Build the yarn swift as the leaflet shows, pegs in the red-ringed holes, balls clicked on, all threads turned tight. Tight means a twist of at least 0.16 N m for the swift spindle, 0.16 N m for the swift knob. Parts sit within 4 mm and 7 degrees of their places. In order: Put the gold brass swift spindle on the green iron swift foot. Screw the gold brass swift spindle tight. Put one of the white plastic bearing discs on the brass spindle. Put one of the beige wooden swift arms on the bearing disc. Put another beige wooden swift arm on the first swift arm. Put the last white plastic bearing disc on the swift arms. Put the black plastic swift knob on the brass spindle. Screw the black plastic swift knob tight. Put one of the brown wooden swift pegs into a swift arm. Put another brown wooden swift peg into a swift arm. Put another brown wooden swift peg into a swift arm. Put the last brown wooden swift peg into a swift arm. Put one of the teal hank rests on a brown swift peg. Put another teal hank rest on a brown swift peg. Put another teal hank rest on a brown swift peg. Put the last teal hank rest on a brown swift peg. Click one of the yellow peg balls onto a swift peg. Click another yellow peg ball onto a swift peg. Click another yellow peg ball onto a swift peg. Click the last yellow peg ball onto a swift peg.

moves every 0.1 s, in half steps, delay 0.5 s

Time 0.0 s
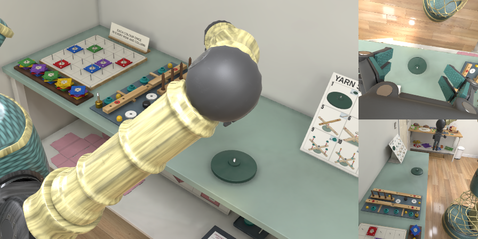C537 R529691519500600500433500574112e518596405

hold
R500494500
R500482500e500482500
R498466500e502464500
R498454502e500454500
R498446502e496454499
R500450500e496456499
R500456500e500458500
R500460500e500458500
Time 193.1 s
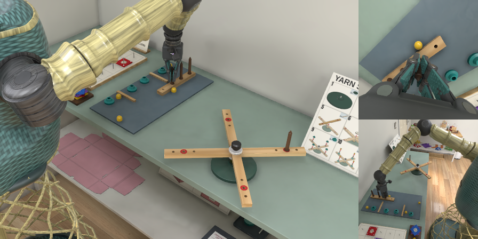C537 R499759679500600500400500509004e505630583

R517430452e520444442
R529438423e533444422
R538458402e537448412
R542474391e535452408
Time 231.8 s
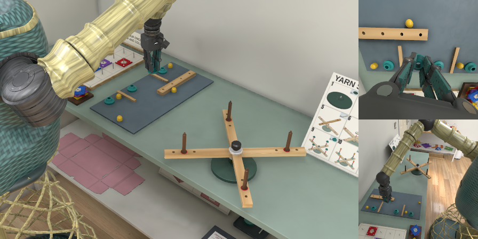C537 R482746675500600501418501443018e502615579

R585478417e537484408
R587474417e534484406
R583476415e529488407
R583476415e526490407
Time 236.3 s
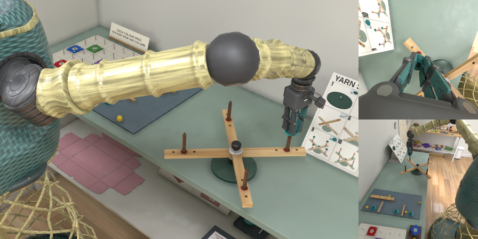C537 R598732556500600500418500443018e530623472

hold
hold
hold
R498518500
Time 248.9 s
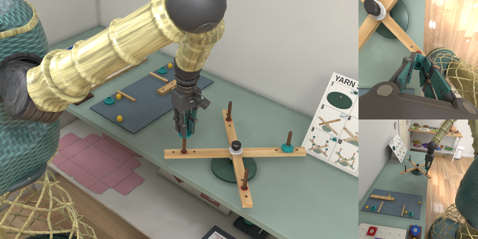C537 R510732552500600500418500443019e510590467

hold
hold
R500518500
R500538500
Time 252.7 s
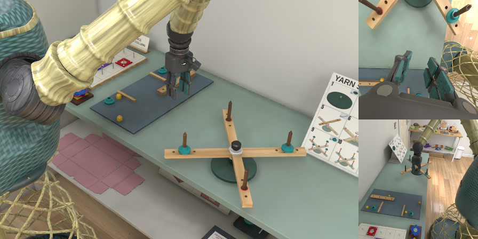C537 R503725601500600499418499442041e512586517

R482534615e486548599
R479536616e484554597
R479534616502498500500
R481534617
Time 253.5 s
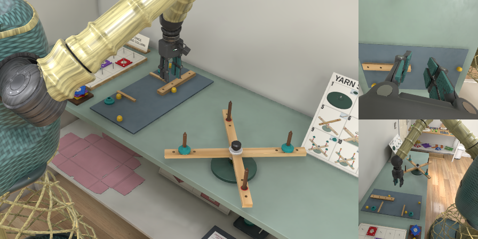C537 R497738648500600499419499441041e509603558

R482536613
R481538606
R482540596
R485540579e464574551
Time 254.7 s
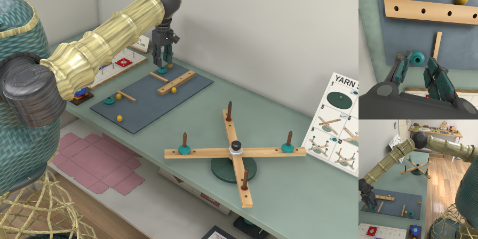C537 R488760710500600499420499440041e488647604

R503530496
R503532496
R502522498
hold
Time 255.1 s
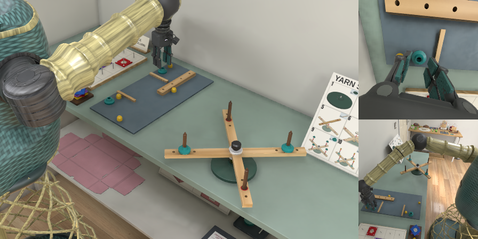C537 R488761710500600500421500439041e488647604

R498502500
hold
hold
R498500500500500500460
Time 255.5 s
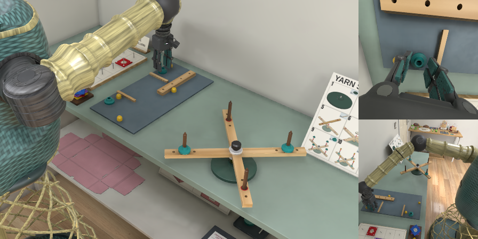C537 R488766710500600500421500439041e488651605

hold
hold
hold
hold
hold
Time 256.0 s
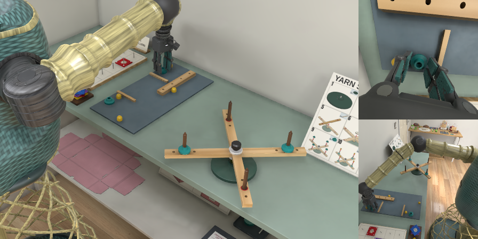C537 R488767710500600500421500439041e488651605

hold
hold
R503484492
R507466483
R514448462500502500500
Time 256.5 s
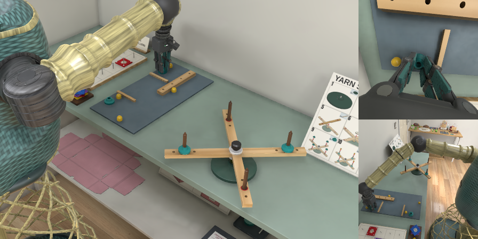C537 R488767710500600500421500439020e488651605

R521442438e542430449
R530448415500502500500e552424433
R535460400e553426425
R538468392498502502500e552432421
R538472390e548438420
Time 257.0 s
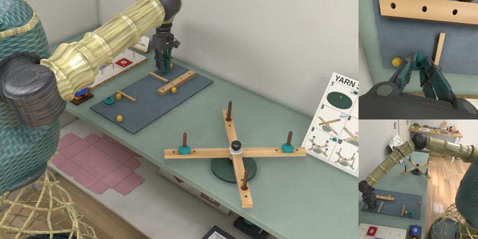C537 R489761706500600500421500439020e491643601

R538478388498502502500e542442419
R539480386e540446417
R538478388498502500500e537450414
R538480388498502500500e533454414
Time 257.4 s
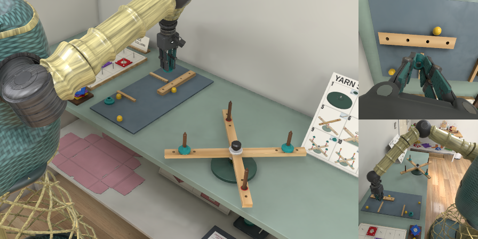C537 R495752688501600501420501440020e499631590

R536480390e531458411
R538480390498502500500e527460411
R538478388e526462407
R538480388498502502500e522466404
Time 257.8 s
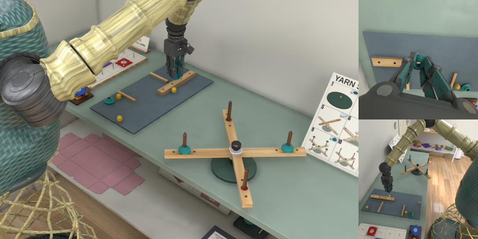C537 R503747664500600501419501441020e508617572

R538480390498502502500e518470404
R538480390498502500500e516472399
R538478390498502500500e513474397
R538478388498504500500e509478394
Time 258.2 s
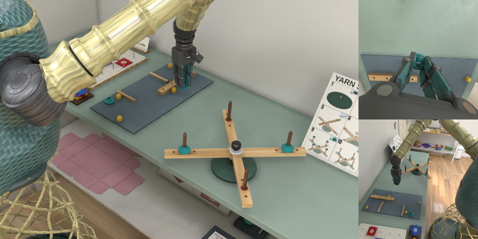C537 R511743640500600501418501442020e515607552

R538480388e505482392
R538480388e504486387
R538480390498502500500e500488389
R540478391e494490388
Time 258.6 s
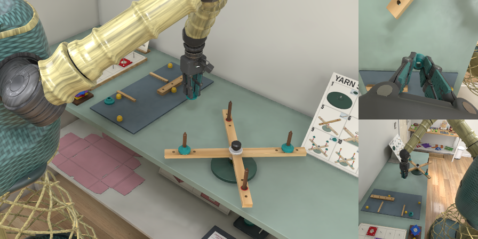C537 R519738613500600501417500444020e519599525

R538478390498502500500e488496383
R538480390498502500500e484502385
R538480388498502500500e479504382
R538478390498502500500e477508381
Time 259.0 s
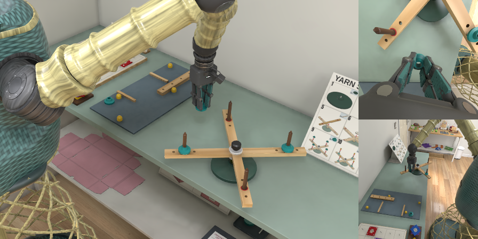C537 R526734592500600501417501445020e520596506

R538478390e472514385
R540480391498502500500e466518384
R538480390e462522387
R538480392496502499500e458522395
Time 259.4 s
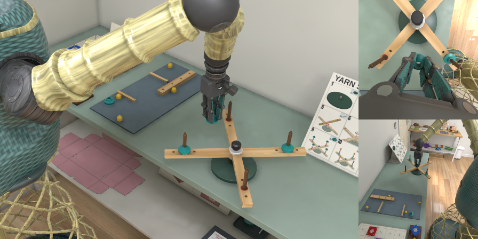C537 R534730568500600501416501446020e518595480

R535484396496502499500e459524407
R532490406496502499500e461524420
R527500423e470520441
R523508441498502500500e479516461
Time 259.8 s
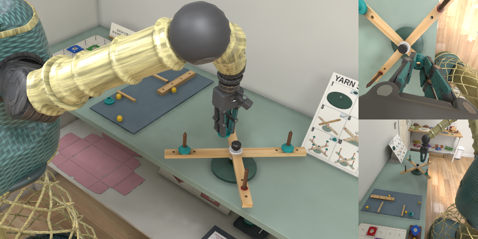C537 R543725541500600502415501447020e509600447

R516510462e489510478
R509508479e497506492
R503506490e500502498
hold
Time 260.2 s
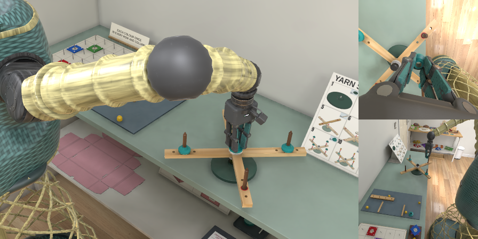C537 R549723521500600501415500448020e500606428

hold
hold
hold
R507500495
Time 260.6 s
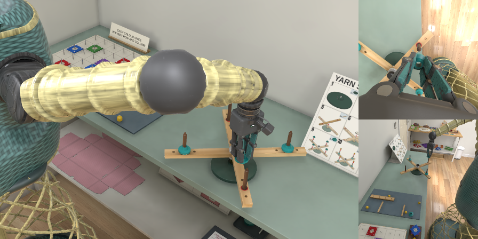C537 R552725515500600500414500449020e499608425

R514502488
R516504484
R514508484e499512492
R510512489e503512494
R505514495e506508501
R502514498e506506503
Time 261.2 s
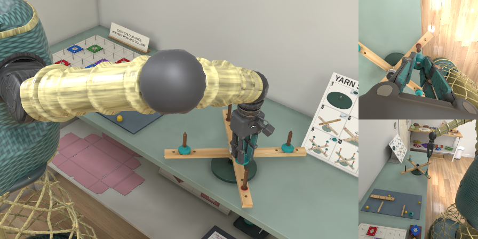C537 R552725515500600500414500449020e499608425

R500514500e506506503
R500512500e506506503
R500512502e506506501
R498514502
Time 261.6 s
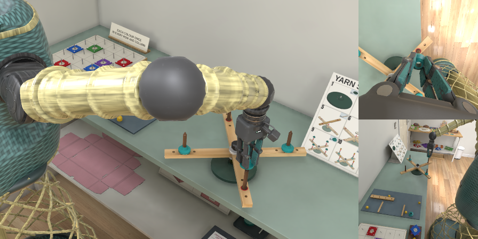C537 R555728511499600500414500449020e499611423

R498516502
R500518500
R500516500
hold
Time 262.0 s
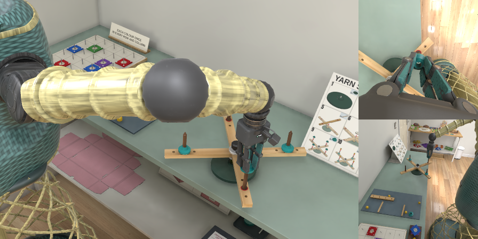C537 R556731511500600500414500449020e500612424

R498502502
hold
hold
R500518500e508510501
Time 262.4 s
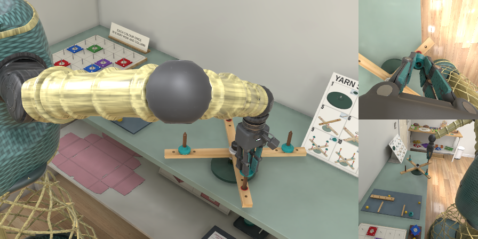C537 R556735511500600500414500449020e502613425

R500538500e515520506
R500548500e519522509
R500548500e519522509
R500538502e515518506
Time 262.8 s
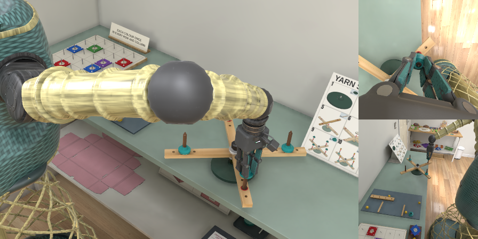C537 R556736511500600500414500449020e502613425

R498528502
R498514502
hold
hold
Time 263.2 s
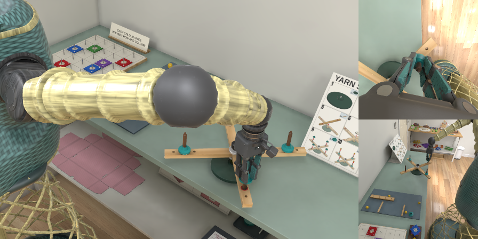C537 R556743511499600500414499449020e505616426

R500498500
hold
R500500500500500500517
hold
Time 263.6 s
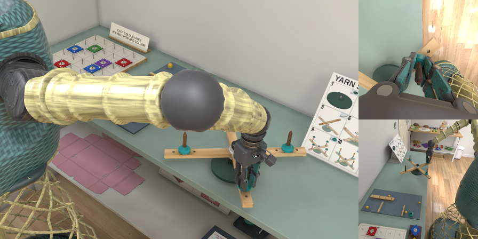C537 R556749511500600500414500449020e508619428

R498498502
hold
hold
hold
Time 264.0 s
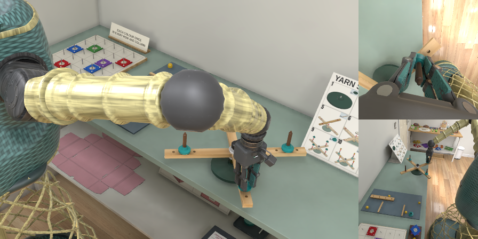C537 R556749511500600500414500449020e508619428

R500480500500500500503
R500454502e482482487
R497424504500498498500e472470486
R495404507498494500500e466462485
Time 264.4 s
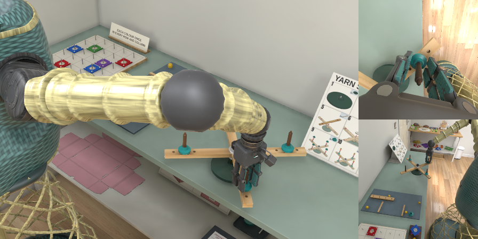C537 R556749511500600500414500449037e508619428

R490396525498488500500e471460494
R482404544500482500500e482460510
R474428569500478502500e503460535
R467454592500476502500e522466558
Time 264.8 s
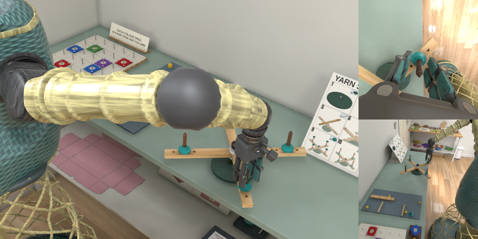C537 R556740511500600501414500448040e504615425

R463484606498476500500e535470578
R460504611500474500500e543474593
R456520613502474502500e546478602
R456526613502476500500e545484608
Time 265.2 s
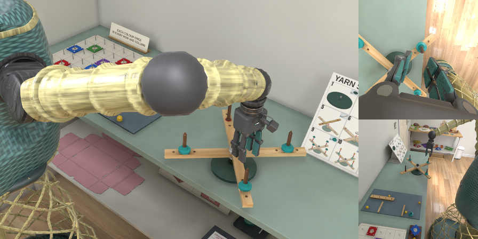C537 R553722518501600500420501440040e500609425

R456528613502476500500e543488609
R454528611502474500500e537494610
R450528608502474500500e532496612
R444530605502476502500e528502611
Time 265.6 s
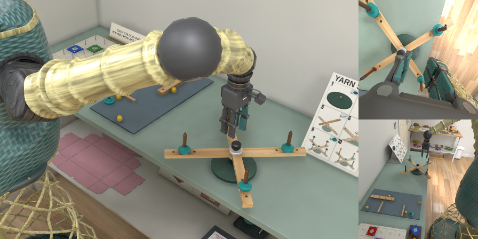C537 R546719541500600499433500426040e506601442

R439530602502476502500e523502610
R435530600502474500500e516504611
R430530597502474500500e510504611
R424530594502476500500e507508608
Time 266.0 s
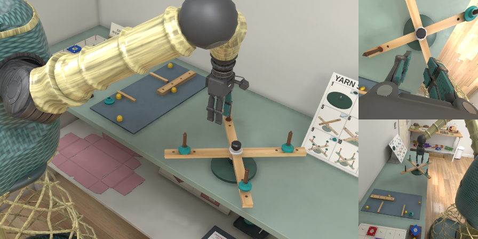C537 R535725568501600499450499413040e517597473

R419530587502476500500
R415530583504474501500
R410530578502474502500e493512604
R407528573502476502500e489516602
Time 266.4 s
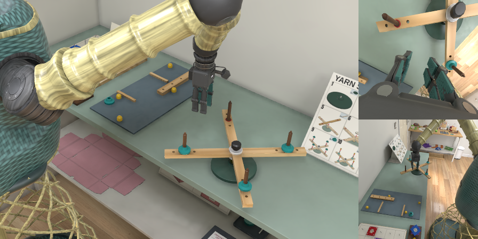C537 R521732589500600499467499406040e521597498

R405528569502476500500e482514600
R402530565502474500500e475516602
R398528562502474500500e472516599
R396528560502476500500e467518600
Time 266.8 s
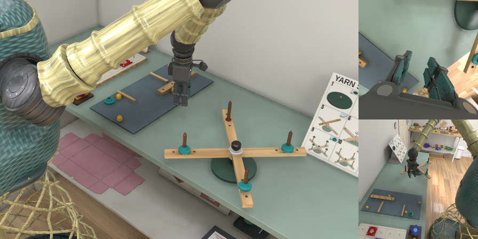C537 R506737606501600499483499401040e520598516

R397528556500476502500e466520596
R395528554500476502500e460522595
R395526554502476500500e457524591
R397528554502476500500
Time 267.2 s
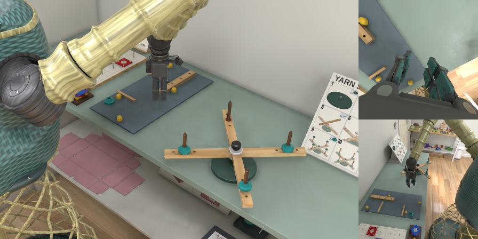C537 R482744623501600500505499400040e515602545

R406528551502476502500
R415530544502478502500
R432532535502484500500e465532562
R448532527500488500500
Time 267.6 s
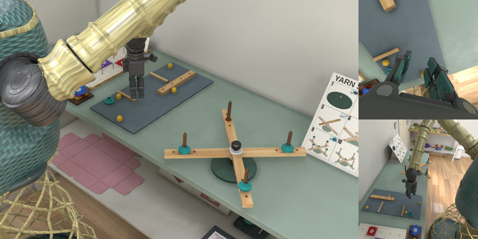C537 R462749634500600499520499402040e508605562

R469526516500492500500
R485518508
R493508503
hold
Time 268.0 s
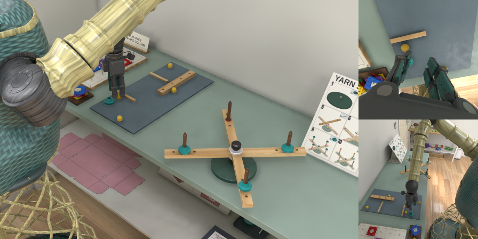C537 R442756645500600500537500407040e498611580

hold
hold
hold
R496514501
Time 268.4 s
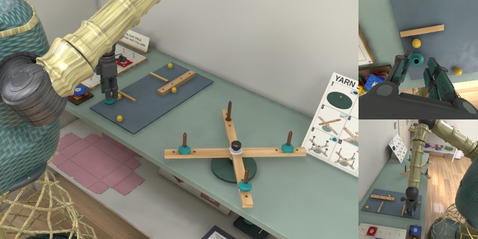C537 R436761648500600500541499409040e493616589

R493526503
R493528503
R498522502
R500512500
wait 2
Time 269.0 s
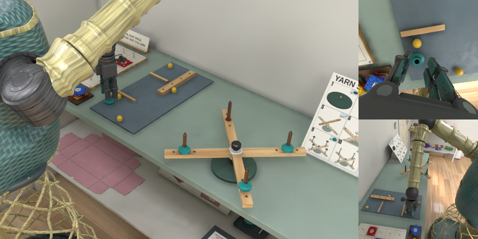C537 R436763648500600500541500409040e492618591

R500500498500498500460
hold
hold
hold
